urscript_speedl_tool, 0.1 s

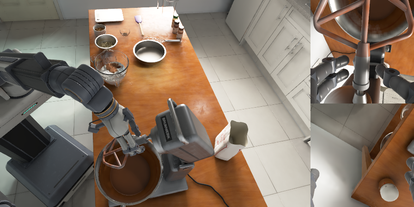R -231 724 -34, 0 100 0, 70 0 72, 126, tips 0 -75 146, 12 74 147, -12 74 147. L -12 534 216, 48 86 -16, -8 22 97, 39, tips 0 29 145, 12 -27 146, -12 -28 147. Camera 906, 7 83 55, 100 -8 0

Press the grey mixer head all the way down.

speedl(in_tool([0.000, 0.000, 0.000, 0.00, 0.00, 0.00]), a=5) # right
rq_move(0) # right
set_thumb([0.000, 0.000, 0.000]) # right
set_index([0.000, 0.000, 0.000]) # right
set_middle([0.000, 0.000, 0.000]) # right
speedl(in_tool([0.014, -0.001, -0.026, 0.00, 0.00, 0.00]), a=5) # left
rq_move(173) # left
set_thumb([0.000, 0.000, 0.000]) # left
set_index([0.000, -0.009, 0.000]) # left
set_middle([0.000, 0.000, 0.000]) # left
